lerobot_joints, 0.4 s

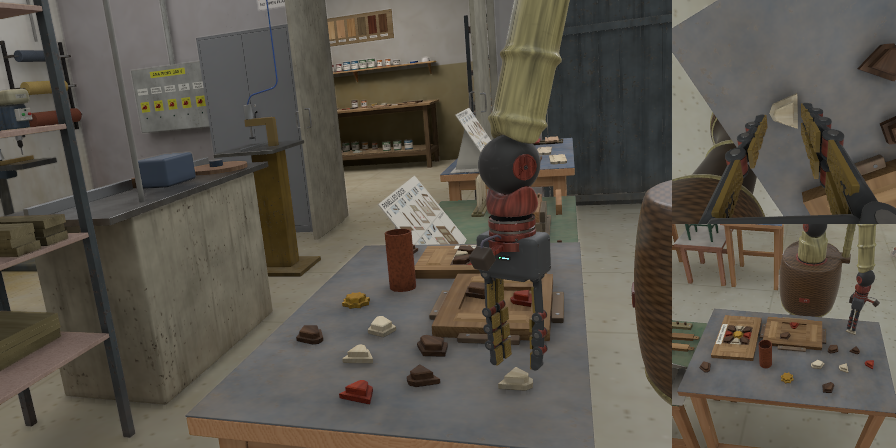R joints -42 14 45 105 0 16 149, 348 286 55, 0 0 -100, 96 -28 0, 43. Torso joints 312. Base. Camera 171 1156 469, 45 -86 -22, -89 -44 -11
{"j1.pos": -42.0, "j2.pos": 14.1, "j3.pos": 45.0, "j4.pos": 104.7, "j5.pos": -0.4, "j6.pos": 16.0, "j7.pos": 149.0, "grip.pos": 33, "t1.pos": 312.1, "forward.pos": 0.0, "left.pos": 0.0, "turn_left.pos": 0.0}

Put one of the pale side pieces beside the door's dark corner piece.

{"j1.pos": -42.2, "j2.pos": 16.5, "j3.pos": 45.8, "j4.pos": 103.0, "j5.pos": -0.6, "j6.pos": 14.7, "j7.pos": 149.5, "grip.pos": 15, "t1.pos": 312.1, "forward.pos": 0.0, "left.pos": 0.0, "turn_left.pos": 0.0}
